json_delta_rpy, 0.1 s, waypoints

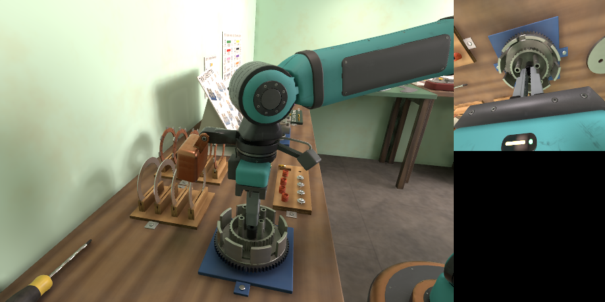R 627 353 73, 0 0 -100, -12 99 0, 7. Camera 532 744 371, 32 -86 -39, -93 -36 1

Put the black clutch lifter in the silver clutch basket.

{"arm": {"position": {"x": -0.1, "y": -0.6, "z": -8.7}, "rotation": {"roll": -0.2, "pitch": 0.2, "yaw": -0.4}, "grip": 0.00}}
